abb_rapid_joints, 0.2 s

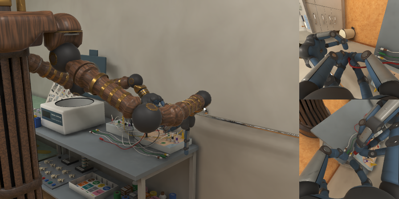R joints 86 64 -92 96 108 -83 8, 569 -404 196, 0 70 -71, 100 -1 -1, 12, tips 0 -16 162, 145 0 158, 0 16 163, -144 0 160. L joints 5 55 -76 93 63 -58 33, 570 -364 229, 1 -71 -71, -70 50 -51, 5, tips 0 12 178, 12 -1 179, 0 -13 178, -13 0 179. Torso joints 433. Base. Camera -650 -1413 755, 71 66 -24, 68 -73 -1
T_ROB_R: MoveAbsJ [85.8,64.0,-92.0,96.0,108.0,-83.0,8.4], vmax, fine, tool0;
T_ROB_R: g_MoveTo 12.2;
T_ROB_R: Set_thumb [0.0,-15.8,162.5];
T_ROB_R: Set_index [145.3,-0.1,158.1];
T_ROB_R: Set_middle [0.1,15.9,162.7];
T_ROB_R: Set_ring [-143.8,0.2,159.6];
T_ROB_L: MoveAbsJ [5.0,55.4,-76.5,92.9,63.0,-58.3,33.0], vmax, fine, tool0;
T_ROB_L: g_MoveTo 5.3;
T_ROB_L: Set_thumb [0.0,12.1,177.8];
T_ROB_L: Set_index [12.1,-0.6,178.5];
T_ROB_L: Set_middle [0.4,-12.7,178.3];
T_ROB_L: Set_ring [-12.9,-0.4,178.6];
Set_torso [432.8];
Set_base [0.0,0.0,0.0];

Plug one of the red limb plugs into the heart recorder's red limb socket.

T_ROB_R: MoveAbsJ [86.2,64.6,-90.8,94.3,109.0,-84.8,6.8], vmax, fine, tool0;
T_ROB_R: g_MoveTo 12.3;
T_ROB_R: Set_thumb [0.0,-15.9,162.5];
T_ROB_R: Set_index [149.3,-0.1,154.1];
T_ROB_R: Set_middle [0.0,16.1,162.7];
T_ROB_R: Set_ring [-146.4,0.2,157.1];
T_ROB_L: MoveAbsJ [7.8,54.4,-76.9,95.1,63.1,-59.1,32.2], vmax, fine, tool0;
T_ROB_L: g_MoveTo 0.0;
T_ROB_L: Set_thumb [0.0,-22.9,149.2];
T_ROB_L: Set_index [-36.7,0.4,131.7];
T_ROB_L: Set_middle [0.1,35.3,132.3];
T_ROB_L: Set_ring [36.8,0.0,130.9];
Set_base [-0.1,0.0,0.0];
